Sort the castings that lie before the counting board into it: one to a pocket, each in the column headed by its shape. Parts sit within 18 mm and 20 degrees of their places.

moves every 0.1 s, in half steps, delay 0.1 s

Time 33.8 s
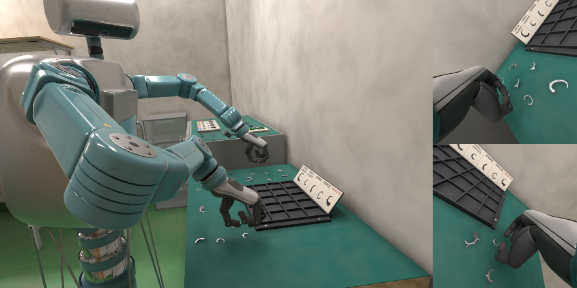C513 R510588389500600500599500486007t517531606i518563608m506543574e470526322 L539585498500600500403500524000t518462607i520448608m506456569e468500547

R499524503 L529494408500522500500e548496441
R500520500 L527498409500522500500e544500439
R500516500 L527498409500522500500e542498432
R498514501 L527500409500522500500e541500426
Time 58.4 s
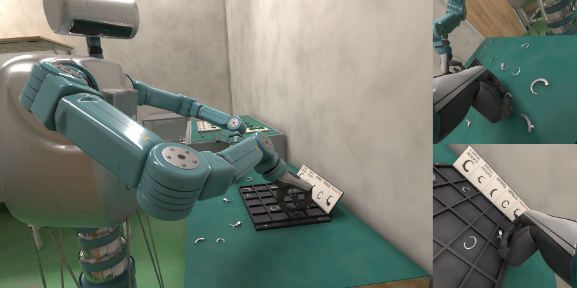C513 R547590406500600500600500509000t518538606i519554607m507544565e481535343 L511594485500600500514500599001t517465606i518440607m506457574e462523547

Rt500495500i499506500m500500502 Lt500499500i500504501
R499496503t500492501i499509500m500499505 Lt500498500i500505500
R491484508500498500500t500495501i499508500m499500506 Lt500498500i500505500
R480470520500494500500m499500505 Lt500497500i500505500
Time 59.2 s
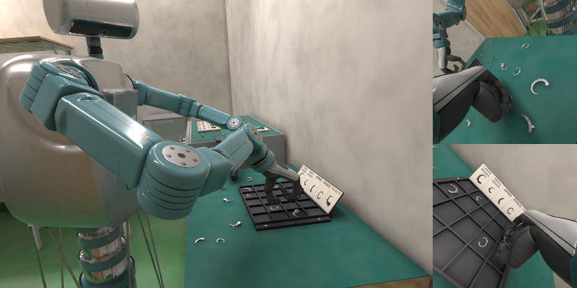C513 R537584414500600500598500519008t517530607i518564607m506543574e482534343 L511594485500600500514500599000t517461607i519447608m506457574e462523547

R426496566501480502500
R426498566500480500500 Lm500500497
R426498566500480500500 L498502501i500503499m500500497
R425500565499480503500e508512535 L498498501
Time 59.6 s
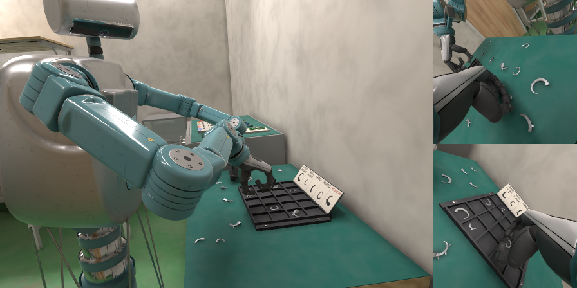C513 R521582428501600500594499533008t517530607i518564608m507543574e482538349 L511594485500600500514500599000t518461606i520447607m506457571e462523547

R425502565499480503500e509512540 L498492501m500500497
R426500566500478500500e508516545 L500486500
R426502566500478500500e504518550 L503482501
R426502566500480500500e501518554 L504482500m500499498
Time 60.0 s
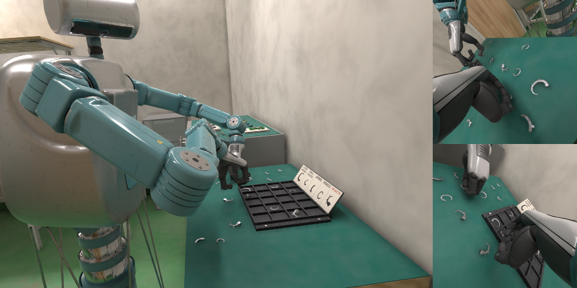C513 R505583442500600500588500547008t517530607i518564608m507543574e484541358 L511592486500600500514500599000t518461606i519448608m506457568e462522548

R425504565500480500500e501518557 L506482498
R425504565500480500500 L506484498
R429504563501480502500 L506484498
R432504560501482502500 L506484498
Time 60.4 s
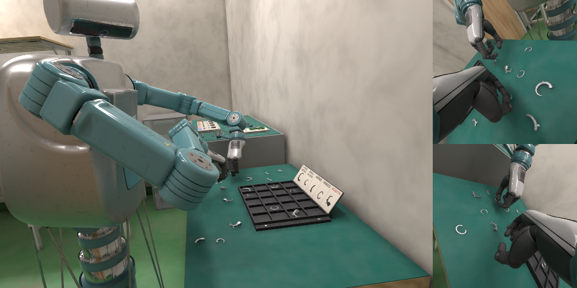C513 R489583455500600500580500560008t517530607i518564608m507543574e483545370 L512588485500600500514500599000t518461606i519448608m506456566e463520548

R447504546500486500500 L504484500
R467502531500490500500 L504486500
R485502514
R493500504
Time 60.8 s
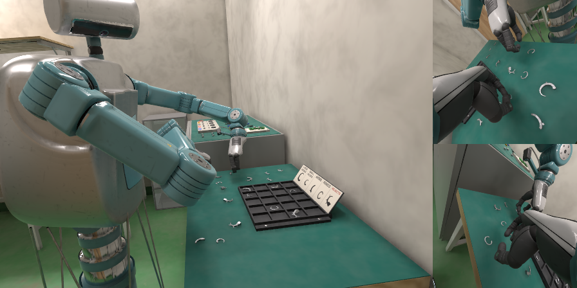C513 R480584464500600500574500567008t517530607i518564608m507543574e482547378 L513585485500600500514500599000t518461606i519448608m506456566e463519548

hold
R500500500
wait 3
R502500499
hold
hold
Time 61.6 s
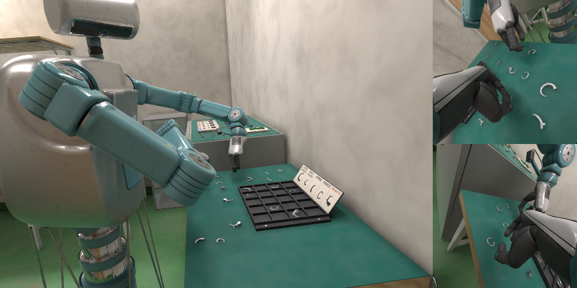C513 R479584464500600500574500567008t517530607i518564608m507543574e482547378 L513585485500600500514500599000t518461606i519448608m506456566e463519548

hold
R497510502 L508498483500496500500
R494520506 L518496462500490500500
R493528507e495506503 L531494437500482500500
R494532506 L537494421500476500500
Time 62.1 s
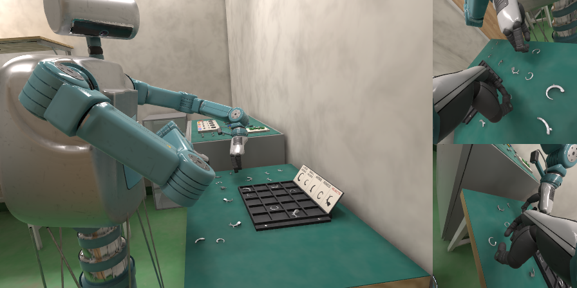C513 R479587465500600500574500567008t517530607i518564608m507543574e481548378 L515585480500600500509500600000t518461606i519448608m506456566e467520544

R496530505 L541494412500472500500e541494450
R497526502500498500500 L541496412500470500500e541492445
R498520501 L541498412500470500500e538494440
R500516500 L541502412499472498500t499498499i501503498e535498437
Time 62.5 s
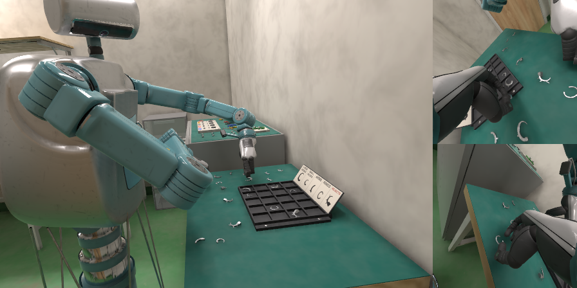C513 R478593466500600500574500568008t517530607i518564608m507543574e479550378 L524584462499600500489500599000t518461606i519448608m506456566e476519532

R502510499 L540510415499472498500
R502506499 L536516420499472498500
L529518438502478499500
Rt500499500 L519516459502486499500
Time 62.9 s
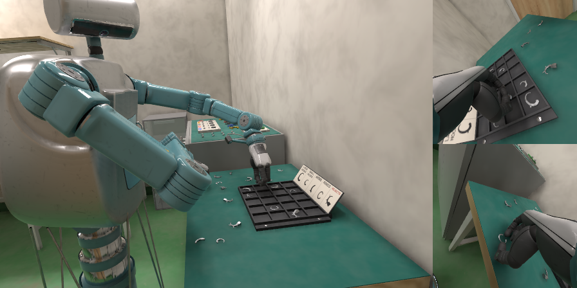C513 R478594466500600500574500568008t518530607i518564607m507543574e479550378 L532586444500600500469500595000t517461606i520448608m506456566e482520518

Ri500501501 L510512482
L503504493499498498500
L500500500
hold
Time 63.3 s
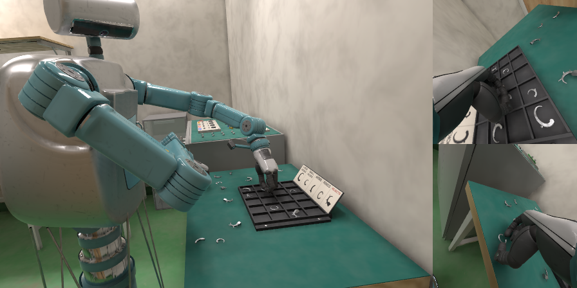C513 R478594466500600500574500568009t518530606i518564607m507543574e479550378 L534588441500600500465500594000t517461606i520448608m506456566e482520515

hold
hold
Rt500503500i500498501 L500510500
Rt500505500i500496501 L500516500t500499500i500501500
